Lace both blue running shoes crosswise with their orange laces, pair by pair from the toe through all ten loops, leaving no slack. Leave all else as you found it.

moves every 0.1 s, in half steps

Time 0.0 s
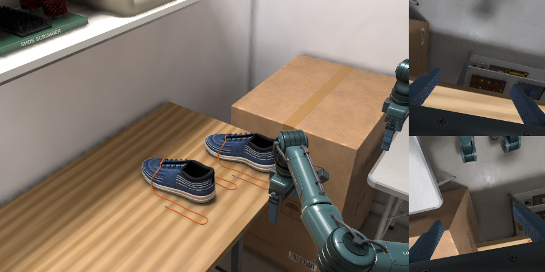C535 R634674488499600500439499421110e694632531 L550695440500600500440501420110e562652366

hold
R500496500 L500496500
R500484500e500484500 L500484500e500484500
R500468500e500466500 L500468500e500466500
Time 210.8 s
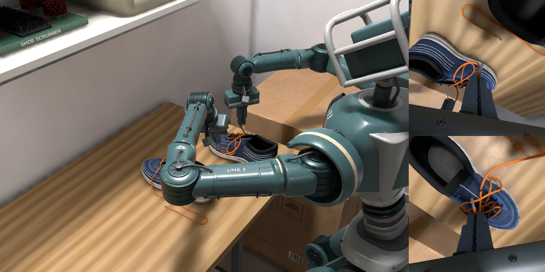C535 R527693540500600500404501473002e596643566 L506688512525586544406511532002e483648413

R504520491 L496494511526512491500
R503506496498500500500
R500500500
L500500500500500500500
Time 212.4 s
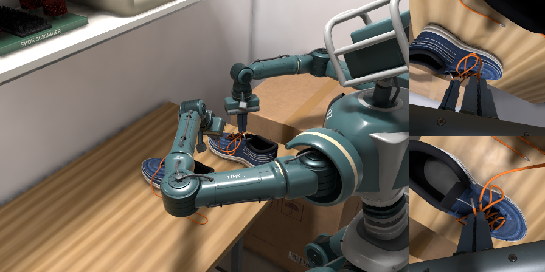C535 R527698537502600493402500482002e596648566 L506687513531579552408511538002e483651409

R503504494
R507502493
R505502493
R503504492
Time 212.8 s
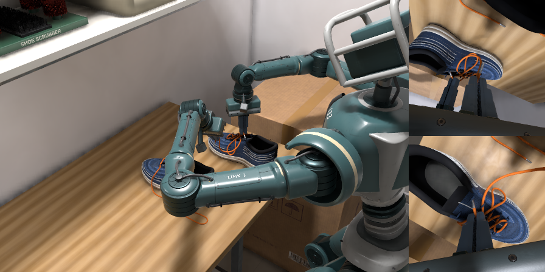C535 R528699536501600493402500482002e597648566 L506687513531579552408511538002e483651409

hold
R500502498502502500500
R500500500514510501500
R502500502526516501500
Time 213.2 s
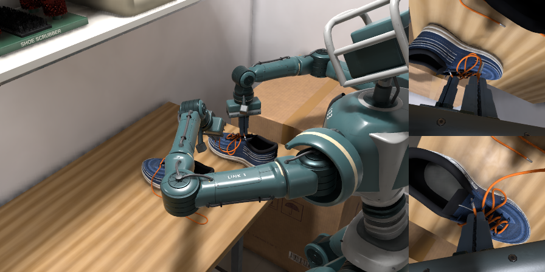C535 R528699535501600497401501485002e596648566 L506687513531579552408511538002e483651409

R504500503532520502500
R506502503535522500500
R504502501535522500500
R504502499533522500500
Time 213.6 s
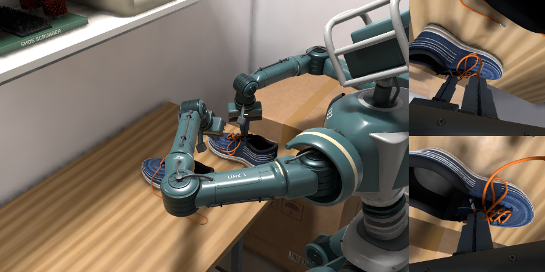C535 R529700536502598521400502502002e592644562 L506687513531579552408511538002e483651409

R504502499532522502500
R504502499530518502500e471480472
R503502496517500505500
R499500496501480508500
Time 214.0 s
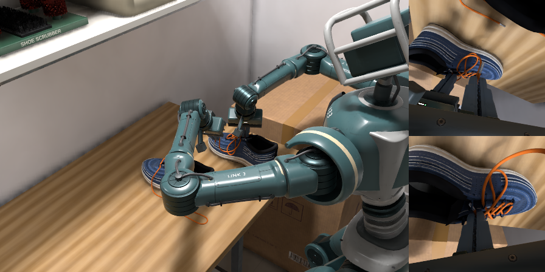C535 R530700535504592540401499512002e587640558 L506687513531579552408511538002e483650409

R499500496492470511500 L502502500
R497500493488472510500
R499502494480482509500
R501504494470490507500
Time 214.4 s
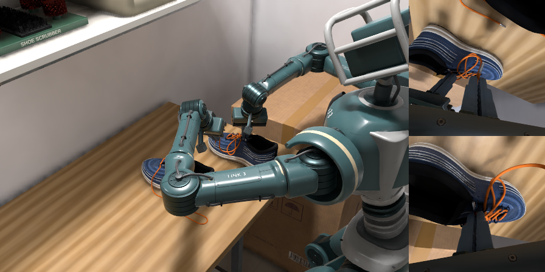C535 R529700534490595531401491494002e593641563 L506687513531579552408511538002e483650409

R501504494464496506500
R501504494464498506500
R501502496477500504500
R500500498492500501500
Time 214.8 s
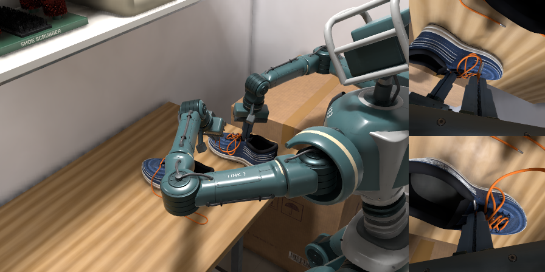C535 R529701533485599509401486494002e601646569 L506687513531579552408511538002e483650409

hold
hold
hold
hold
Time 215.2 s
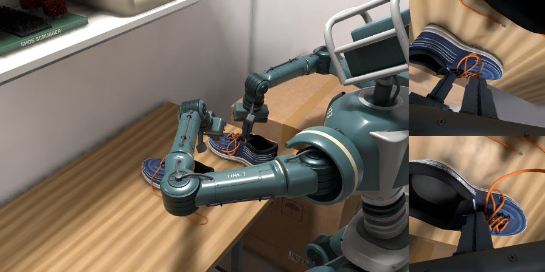C535 R529700533486599508401486494002e600646569 L506687513531579552408511538002e483650409

hold
R500500500500500500510
R502500500500500500506
hold
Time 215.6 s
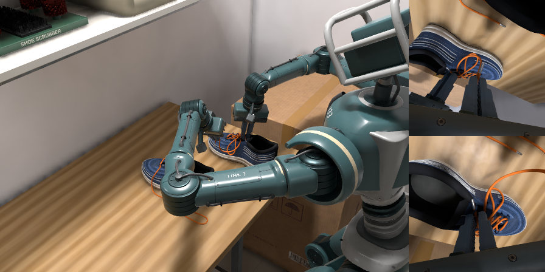C535 R529700533485599508401486494006e600646569 L506687513531579552408511538002e483650409

hold
R500496500502500498500
R500486500
R500482502509504496500
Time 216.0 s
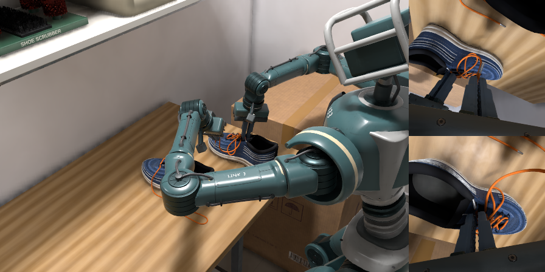C535 R529699533486599509401487494006e600645568 L506687513531579552408511538002e483650409

R499486506520508490500
R498490510527510485500
R498490510530512483500
R501492506523510486505
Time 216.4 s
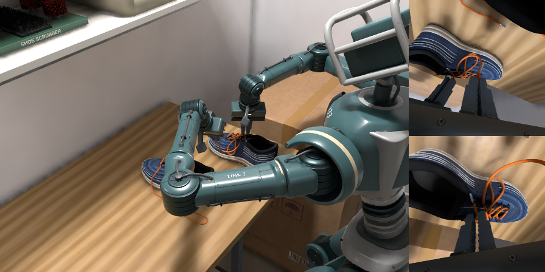C535 R529697534497596527400497500006e592641563 L506687513531579552408511538002e483650409

R500496502
hold
hold
R500500500502500500500
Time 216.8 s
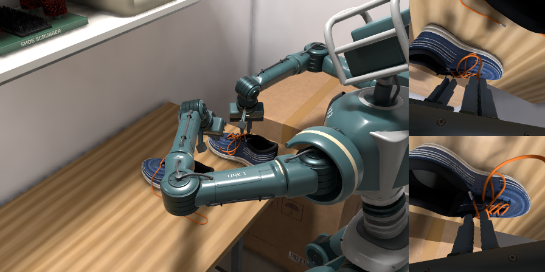C535 R529696535501595531400500502011e590640561 L506687513531579552408511538002e483650409

hold
R500500500500500500500
hold
hold
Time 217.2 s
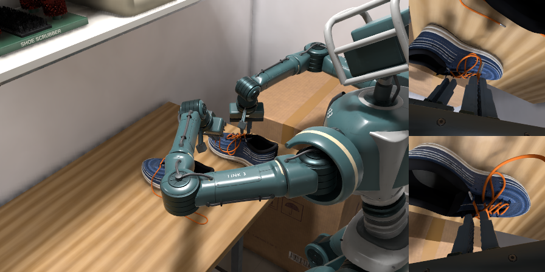C535 R529696535501595532400500502011e590640561 L506687513531579552408511538002e483650409

R499510508516496499503e490492490
R497516516531492500500e483486483
R498518512526492501500
R499516504512496500495
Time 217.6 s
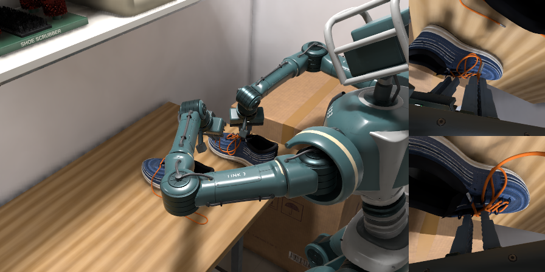C535 R529699537499589546400500498014e587638558 L506687513531579552408511538002e483650409

R500510500
R500504500500500500491
hold
R502500500500502500500
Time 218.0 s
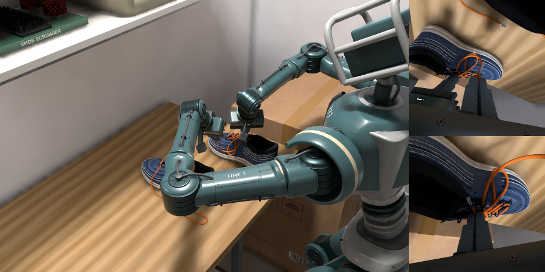C535 R529700537499588547400500498001e587639558 L506687513531579552408511538002e483650409

R504498499500512500500
R505498495498520502500
R504500491486518501500
R502502488471512503500
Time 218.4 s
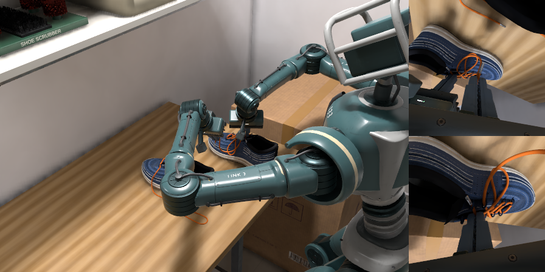C535 R530700536504590543400500508001e587640558 L506687513531579552408511538002e483650409

R502504488465508504500
R500504488465506504500
R500504488465506504500
R500504488467506504500
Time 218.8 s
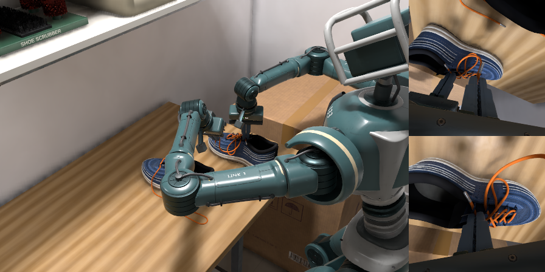C535 R530701533503598518401500514001e592645563 L506687513531579552408511538002e483650409

R499502494479504502500
R499502496492500501510
R501500496498500500507
R502502498500500500500
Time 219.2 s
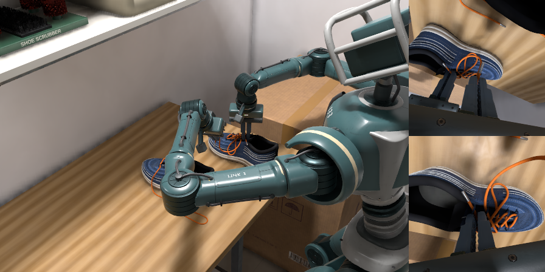C535 R530701532502600508401500515007e594646565 L506687513531579552408511538002e483650409

hold
R500502500
R500494500502498500500
R500484500504498499500
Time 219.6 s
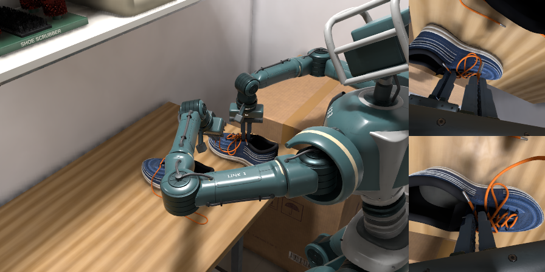C535 R530700532501600509401500515007e594646565 L506687513531579552408511538002e483650409

R499482504514492499500
R497486508523488498500e486470487
R496490509529486497500
R496490509527486497504
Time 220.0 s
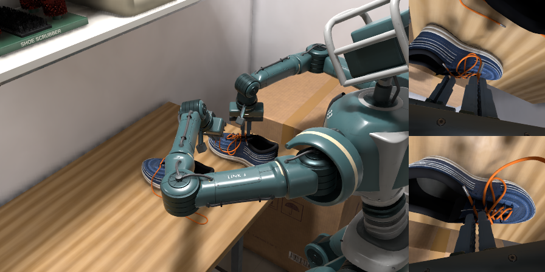C535 R530697534502597523400500507007e591641562 L506687513531579552408511538002e483651409

R499492506516490499500
hold
hold
hold
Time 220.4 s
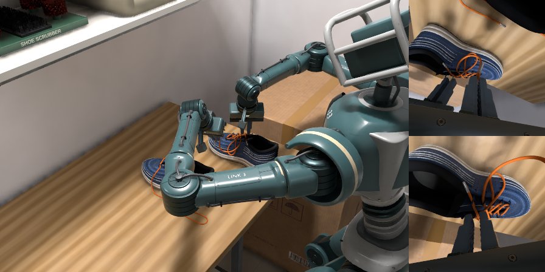C535 R529696534501595530400500503011e590639561 L506687513531579552408511538002e483651409

hold
hold
hold
hold
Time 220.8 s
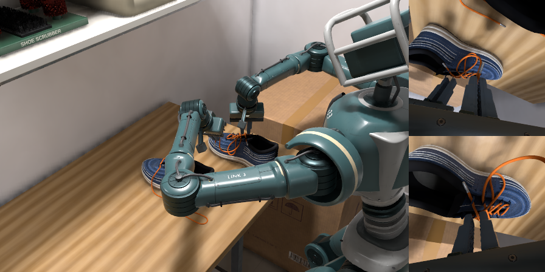C535 R529696534501595530400500503011e590639561 L506687513531579552408511538002e483651409

R506488511500488500503
R514478525500472500500 L500500502500498500500
R521476539500458500500 L505500507494484499500
R528482548500446500500 L509502516487468495500
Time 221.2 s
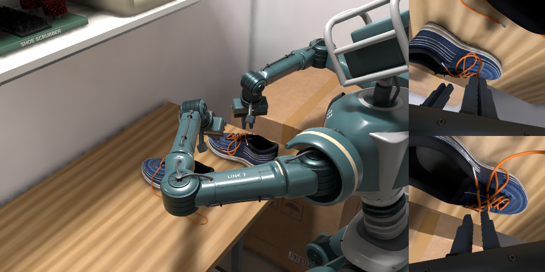C535 R532693539495595530401500485014e596638565 L506687514529580553406512533002e483650410

R531486553500440498500 L516502525479448492500e494474542
R531486553500440498500 L519504530474434489500
R529486550500440500500 L520504532472428489500
R530488548500440502500 L522504533472426489500
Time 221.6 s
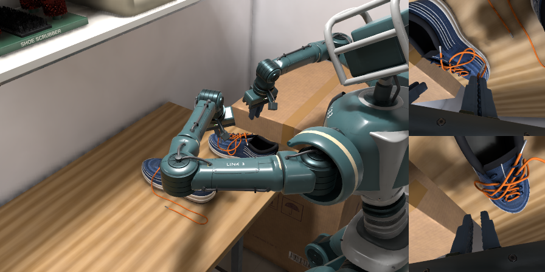C535 R539690550482595526418500443014e613637574 L510688519513588546403521487002e482645422

R525490541499440504500e581500525 L525502531472424489500
R522492535499440506500 L525502529470424488500
R516494525498442510500 L524502527470426488500
R512496521498442512500 L525504527472426489500e528474591
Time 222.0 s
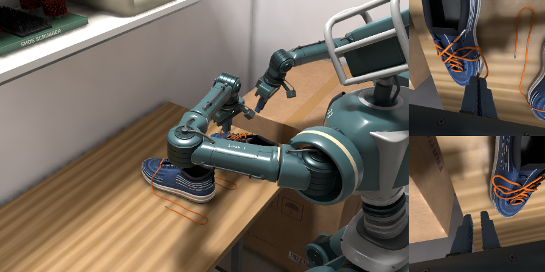C535 R543688558468594515450496414014e630638579 L515689526499596528427519435002e485640441

R510496512495440513500 L527504527472426489500e533474585
R507496507495442515500 L529502528472428489500
R505498505495442517500 L530504526476438489500
R506498503494442519500 L527510521481452492500
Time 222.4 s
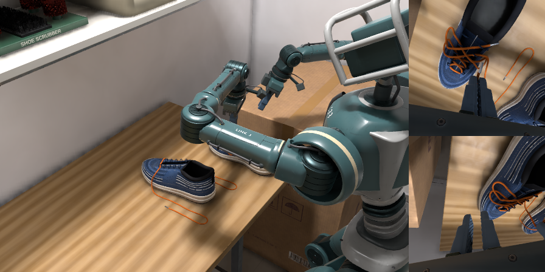C535 R545687560455589495491490401014e642643580 L521690532498600506470505405002e493636459

R508498501494442519500 L525516517489470496500
R510498502497442518500 L524518515496484497500
R509498504497442518500 L522520512
R508498503495446517500 L518520512500498500500
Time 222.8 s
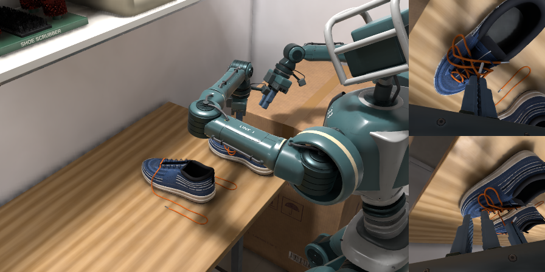C535 R547686561450582472534489407014e649649579 L526693535500600501485501401002e496638465

R506500501496466511500 L511514506
R502500500499486506500
L500500500
hold
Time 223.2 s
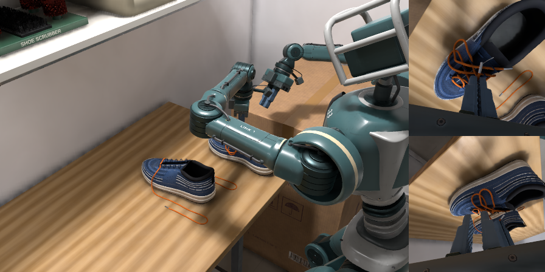C535 R548686561451579463549490414014e649651579 L528695536500600500486500401002e497639466

hold
hold
hold
hold
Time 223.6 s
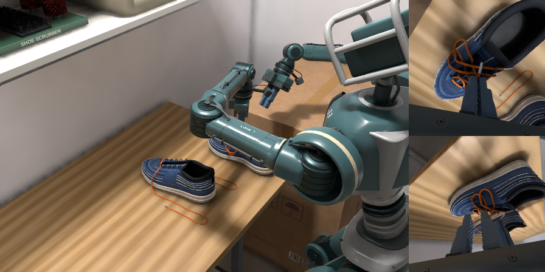C535 R548686561451579463549490413014e649651579 L528695536500600500486500401002e497639466

L502508500501496506500
L504514503502492511500
L506516503502492513500
L504514503502494513500
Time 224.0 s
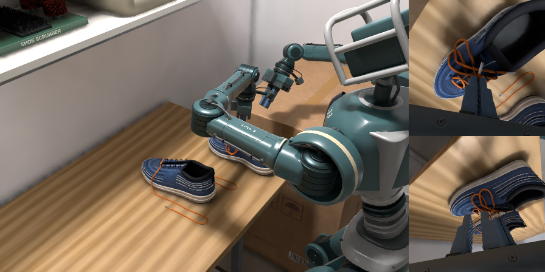C535 R548686561451579463549490413014e649651579 L528697536493600501490500401002e498639468

L502510500501496508500
L502506500
L505504497
L509502494
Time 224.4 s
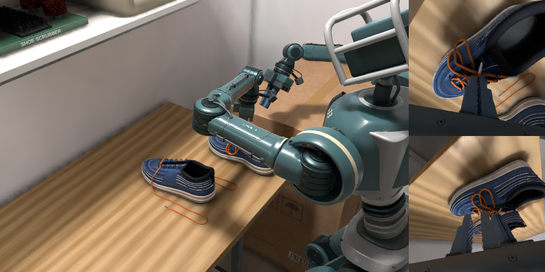C535 R548686561451579463549490413014e649651579 L529699536490599501491500400002e499639469

L509502496
L506502499
L504502501
L502502500500498502500
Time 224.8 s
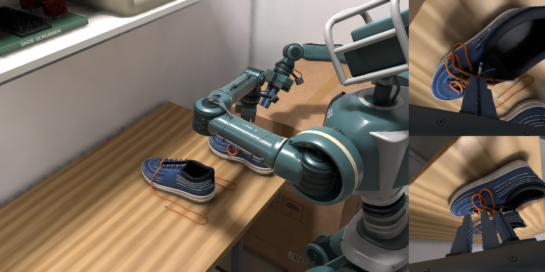C535 R548686561451579463549490413014e649651579 L531699535490599501491500400002e499639469

L500502498498488512500
L499502496498476522500e520482522
L501504494499470526500
L503504494499468528500
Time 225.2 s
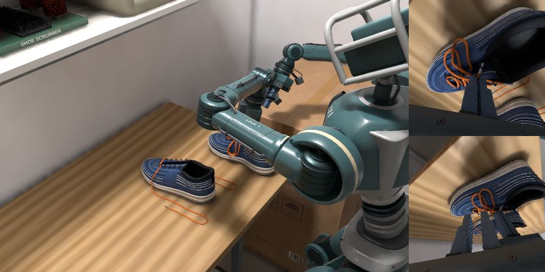C535 R548686561451579463549490413014e649651579 L531700535477597498506499400002e503637473

L503504494497468528500
L503504494497474526500
L505502497504496513500
L506500501510518500500e488486486
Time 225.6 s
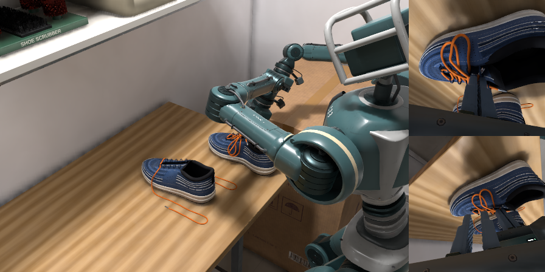C535 R548686561451579463549490413014e649651579 L532701534462592493522501402002e508636478

L506500503514528490500
L506502503515526484500
L506504501515516474500
L504504499514506470500
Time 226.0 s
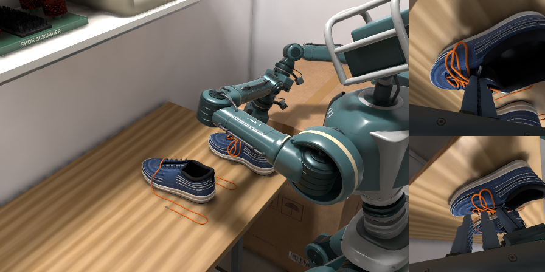C535 R548686561451579463549490413014e649651579 L533701534473596509506511401002e501635471

L502502498508502479500
hold
R502500500
L502500500500500500500
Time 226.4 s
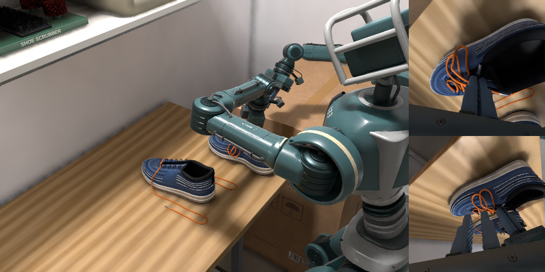C535 R548686561451579463549490413014e649651579 L533701534482598512506514401002e498637467

hold
hold
hold
hold
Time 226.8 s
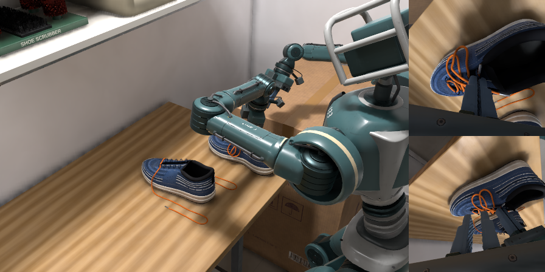C535 R548686561451579463549490413014e649651579 L533701534482598513506514401002e498637467

hold
hold
hold
L500500500500500500510
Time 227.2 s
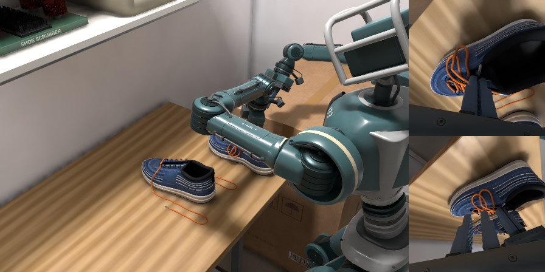C535 R548686561451579463549490413014e649651579 L533701534482598513506514401002e498637467

L500500500500500500507
L500502498
hold
L498500500
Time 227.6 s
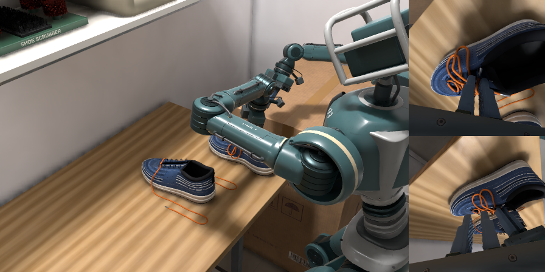C535 R548686561451579463549490413014e649651579 L533701534482598513506514401008e498637467

L498492500
L498486498498498502500
L496484499491494506500
L494488501484490511500
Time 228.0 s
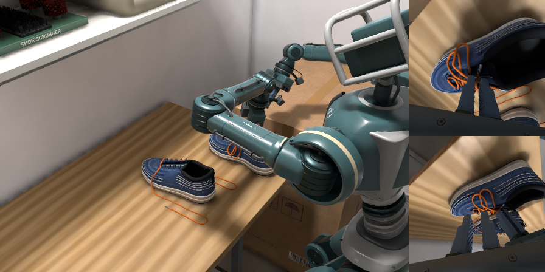C535 R548686561451579463549490413014e649651579 L533699534480597509508511401008e499636468

L492492501481488515500
L490492498481486517503
hold
L498498500
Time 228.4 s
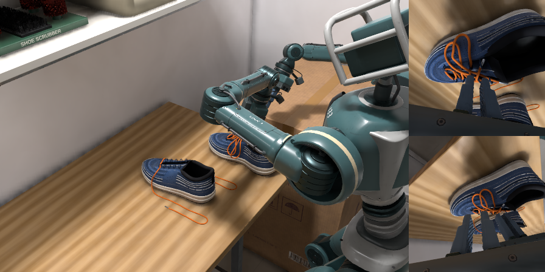C535 R548686561451579463549490413014e649651579 L531698534470595495515500401011e505634475

L498500500500500500500
hold
hold
L498510500498506510503
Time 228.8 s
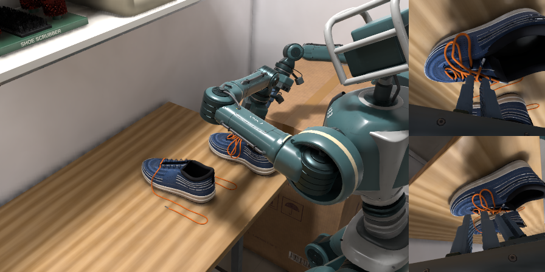C535 R548686561451579463549490413014e649651579 L531698534469595495515500401011e505634474

L494518499497512516500
L496518499498510512497
L498514502
L500508500
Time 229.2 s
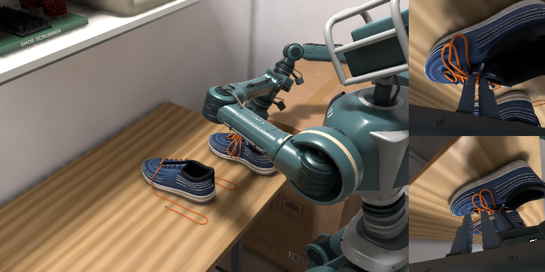C535 R548686561451579463549490413014e649651579 L530701534463593496510500400007e507635476

hold
L500500500
L500500500500500500495
hold
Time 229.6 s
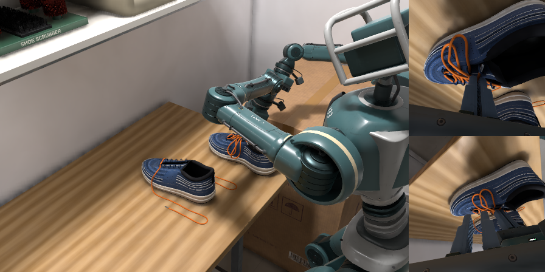C535 R548686561451579463549490413014e649651579 L530702534463593496510500400002e507635476

hold
hold
hold
L498500498499492506500
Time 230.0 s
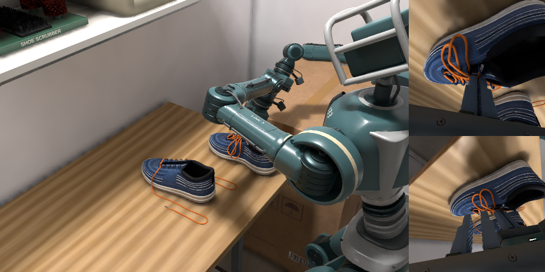C535 R548686561451579463549490413014e649651579 L530702533462592496510500401002e507635476

L497502495498482512500
L497502495497478514500
L499502496498480512500e519496516
L503500496499488508500
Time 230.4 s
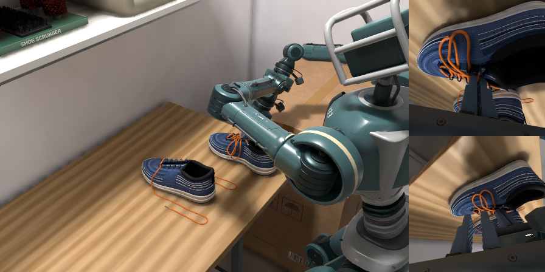C535 R548686561451579463549490413014e649651579 L530702533455589488525500403002e510635480

L506498499
L508496499
L508496501502500498500
L508500501505500485500
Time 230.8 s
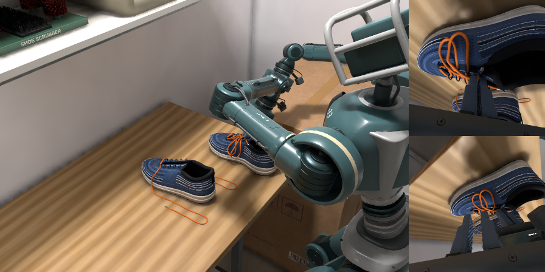C535 R548686561451579463549490413014e649651579 L531701533456589489525500403002e512634481

L508502503507498471500
L508504501509498465500
L510504502510498467500
L506502501506498479500
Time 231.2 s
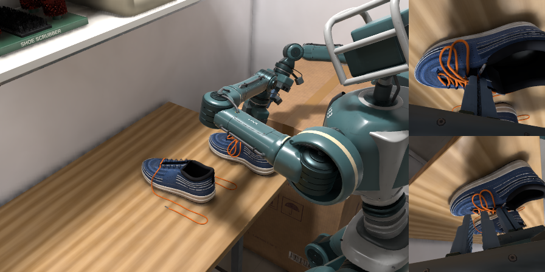C535 R548686561451579463549490413014e649651579 L533702533478597494527500404002e504637474

L504502501502500490510
L504500501500500498506
hold
hold
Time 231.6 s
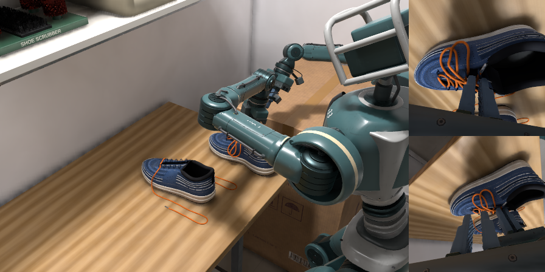C535 R548686561451579463549490413014e649651579 L533702533480598495527500404007e503638473

L500500500
L500492500500502502500
L498482500499506504500
L491480502498514512500
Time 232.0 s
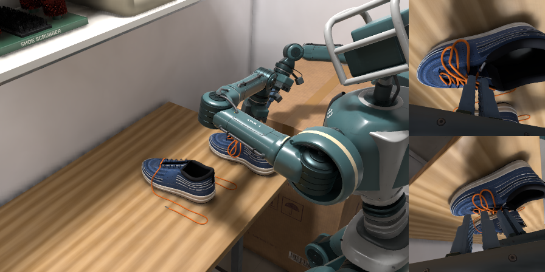C535 R548686561451579463549490413014e649651579 L533699533478597495524500403007e503637473

L487484504495522517504
L491492502495516513500
L496496499
hold
